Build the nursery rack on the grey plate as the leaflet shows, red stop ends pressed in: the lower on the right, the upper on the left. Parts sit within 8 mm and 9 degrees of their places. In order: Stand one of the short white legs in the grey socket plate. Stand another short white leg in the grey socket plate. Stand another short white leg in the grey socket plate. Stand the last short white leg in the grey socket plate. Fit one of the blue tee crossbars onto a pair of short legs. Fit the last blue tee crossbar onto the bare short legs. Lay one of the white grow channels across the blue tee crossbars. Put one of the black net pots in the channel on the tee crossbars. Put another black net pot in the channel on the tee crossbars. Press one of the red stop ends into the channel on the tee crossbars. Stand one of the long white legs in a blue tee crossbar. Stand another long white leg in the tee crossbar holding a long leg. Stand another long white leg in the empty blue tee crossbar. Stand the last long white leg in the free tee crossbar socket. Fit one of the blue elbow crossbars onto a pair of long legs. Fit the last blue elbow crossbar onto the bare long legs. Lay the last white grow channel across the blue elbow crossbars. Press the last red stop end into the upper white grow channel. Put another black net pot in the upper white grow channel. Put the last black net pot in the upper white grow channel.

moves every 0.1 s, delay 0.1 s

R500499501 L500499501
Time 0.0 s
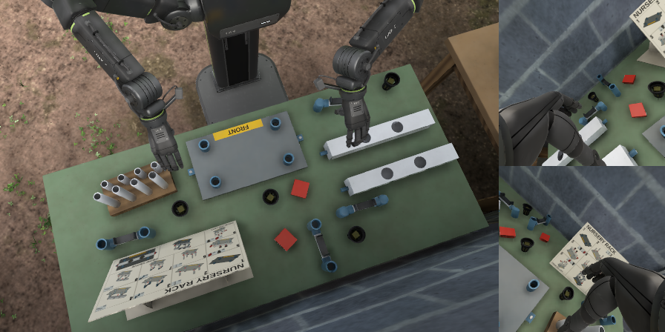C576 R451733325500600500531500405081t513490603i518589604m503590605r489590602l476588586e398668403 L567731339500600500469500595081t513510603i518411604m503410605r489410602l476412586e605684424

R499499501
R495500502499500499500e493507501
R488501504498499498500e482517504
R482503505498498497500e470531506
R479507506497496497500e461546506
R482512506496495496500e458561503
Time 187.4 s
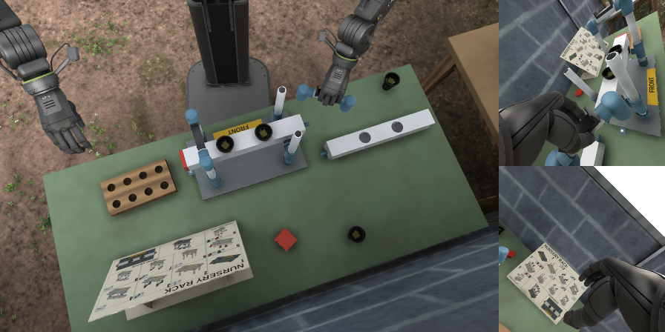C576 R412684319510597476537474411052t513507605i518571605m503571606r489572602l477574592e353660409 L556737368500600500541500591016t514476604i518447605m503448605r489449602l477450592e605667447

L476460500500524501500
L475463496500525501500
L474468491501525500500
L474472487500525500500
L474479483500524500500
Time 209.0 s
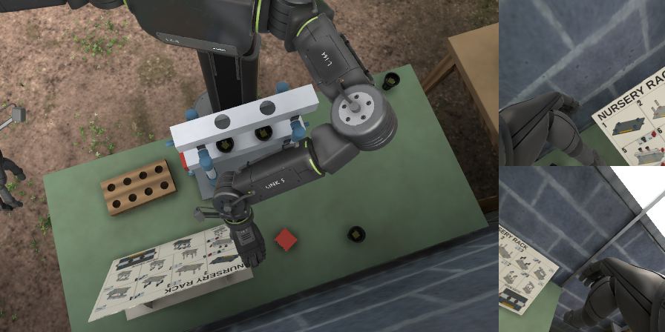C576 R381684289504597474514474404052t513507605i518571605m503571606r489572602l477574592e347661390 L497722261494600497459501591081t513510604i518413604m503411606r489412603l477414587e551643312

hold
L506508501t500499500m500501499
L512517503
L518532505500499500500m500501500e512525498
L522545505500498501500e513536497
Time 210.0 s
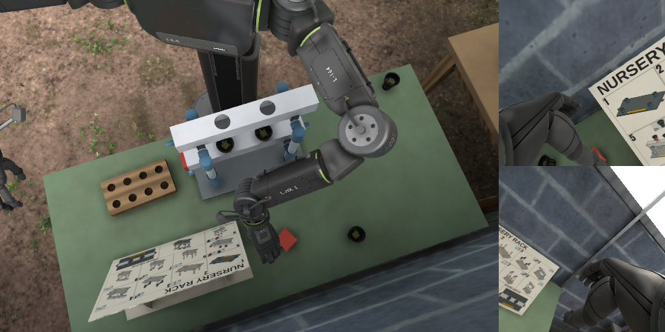C576 R381684288504597474514474404052t513507605i518571605m503571606r489572602l477574592e347661390 L509747263494600497454500589081t513509604i518413604m503413605r489412603l477414587e559661312

L533562508499489501500e508547509
L534562508499488501500e503543508
L534561508499486501500
L532558508499486501500e498542510
L529554508499486501500
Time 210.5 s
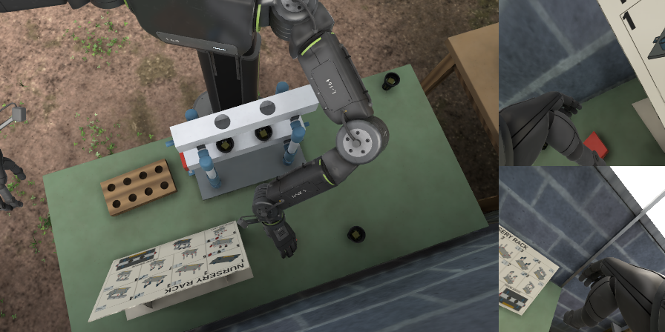C576 R381684289504597474514474404052t513507605i518571605m503571606r489572602l477574592e347661390 L522773265493600495441500581081t513509604i518413604m503413605r489412603l477414587e562680315

L522546507499488501500
L514535505498491501500
L507521503499494501500
hold
L501502501
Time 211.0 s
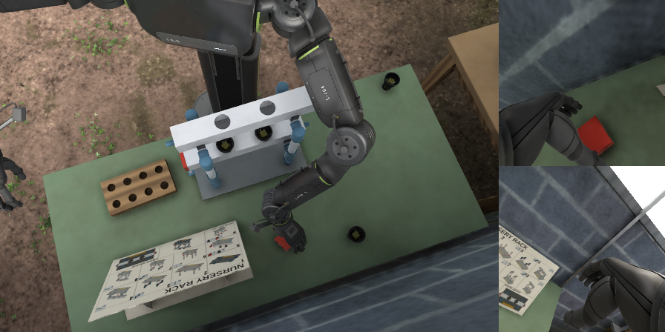C576 R381684288504597474514474404052t513507605i518571605m503571606r489572602l477574592e347661390 L531791267492599493429500570081t513509604i518413604m503413605r489412603l477414587e560693318

hold
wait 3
L500499501
L499499501
hold
hold
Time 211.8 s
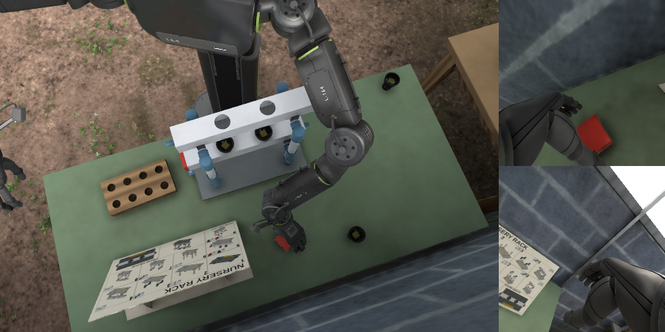C576 R381684288504597474514474404052t513507605i518571605m503571606r489572602l477574592e347661390 L531792267492599492428500569081t513509604i518413604m503413605r489412603l477414587e559694318

hold
Rt500503500i499497500m501497500r501497500l500498500 L502504501500501500500
Rt500509500i499491500m501491500r501491500l500492500 L502509502500502500500
Rt500512500i500487500m500488499r500488500l500489500 L502515502
Rt500511500m500492500r500489500l500490500 L501517502
Rt500505499i500498500m500498499r500494500 L501513501
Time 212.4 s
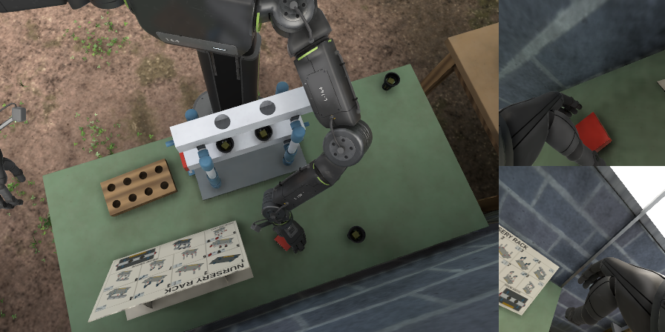C576 R381684289504597474514474404037t513514605i517564605m504564606r490565602l477566592e347661390 L531795268492599493429500570081t513509604i518413604m503413605r489412603l477414587e558696319

Rt500499500i500499500m500498500r500499500l500500499
Rt500499500m500499500r500499500l500498500
Rt500507499i500495500m500497500
Rt500501500i500499500l500498500
Rt500504500i500498500
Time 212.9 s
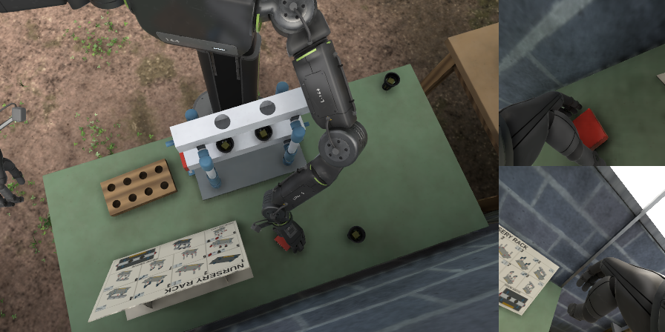C576 R381684288504597474514474404027t513519604i518558605m503559605r490559602l477561592e347661390 L531798268492599493429500571081t513509604i518413604m503413605r489412603l477414587e557698319

Rt501510498i500495499m500496499
Rt500502500i500498500m500499500
R500499501t500498500i500501500
Rt499494501
hold
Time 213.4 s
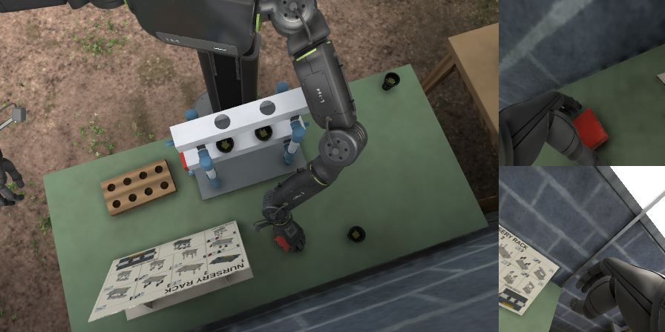C576 R381684288504597474514474404018t513525604i518555605m503556605r490558602l477560592e347661390 L531798268492599493429500571081t513509604i518413604m503413605r489412603l477414587e557698319

Ri500501500m500501500
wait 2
L500500501t500491501i500509501m500505500r500504500l500505502
L501501501t500485501i500514501m500511500r500510500l500509504
Lt500486501i500514501m500511500r500511500l500511504
Lt500488500i500511500m500512500r500510499l499511502
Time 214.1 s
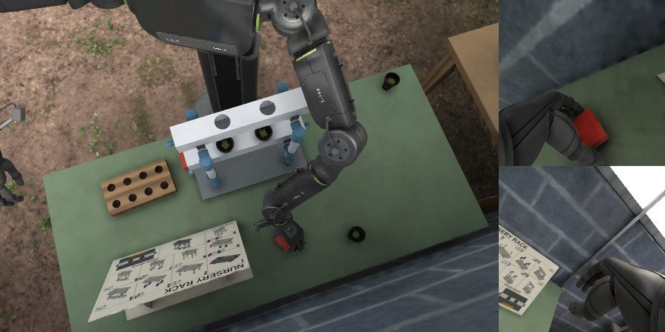C576 R381684288504597474514474404024t513521604i518557605m503558605r490558602l477560592e347661390 L531798268492599493429500571065t513498605i518423606m503420605r489418603l478422591e557698319

Lt500495500i500509500m500512500r500511499l499505500
L500498501t500498500i500499500m500503500r500507500l499501499
L500490501499501501500t500490500i500502500m500498500
L500479500499502503500t501480498i500505500m500498500l500499500e512484498
L499465498497504507500t501476496i500510499m500502499r500503500e523474501
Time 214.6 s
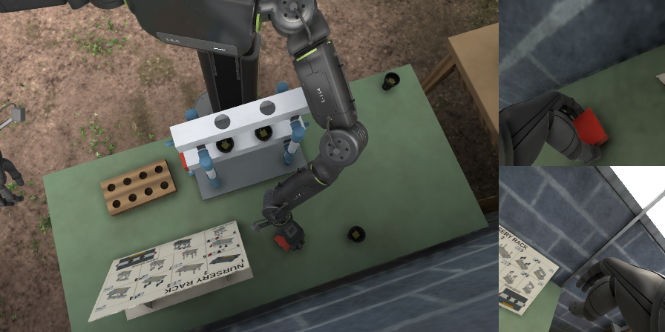C576 R381684288504597474514474404024t513521604i518557605m503558605r490558602l477560592e347661390 L531797268492599492429500571053t513493605i518428606m503427606r489428602l477429591e557698319

L496453496496507512500t500479497i500511499m500504499e533469506
L494445493495509516500t500479497i500514499m501507499l500502500e539466512
L493440491494511518500e540465516
L492437490494511519500e538466519
L491437490494512520500m500506499e535469521
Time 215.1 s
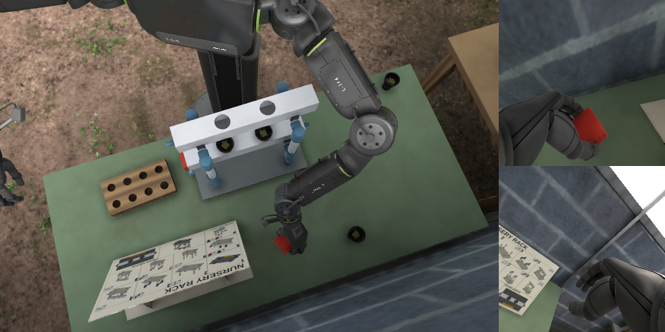C576 R381684288504597474514474404024t513521604i518557605m503558605r490558602l477560592e347661390 L529777265473595488439492578051t514491605i518427605m504427605r489428602l477431592e570685322

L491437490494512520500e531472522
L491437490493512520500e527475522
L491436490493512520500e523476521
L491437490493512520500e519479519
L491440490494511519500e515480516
